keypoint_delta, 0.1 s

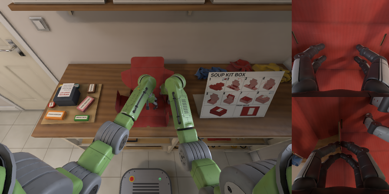R 131 663 511, -2 87 49, -100 -2 -2, 0, tips 18 -7 146, 18 7 146, -18 5 146, -18 -6 146. L 9 730 438, 1 100 6, -100 1 -1, 79, tips 18 47 146, 18 -48 146, -18 -47 147, -18 48 147. Base. Head 0 55. Camera 748, 0 82 57, 100 0 0

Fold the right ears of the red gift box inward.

R501520465501483526501483526t500514493i500479489m500479487r500522488 L500515497495500500504501503t499496501i500495501m500500500r500500500 B500500500
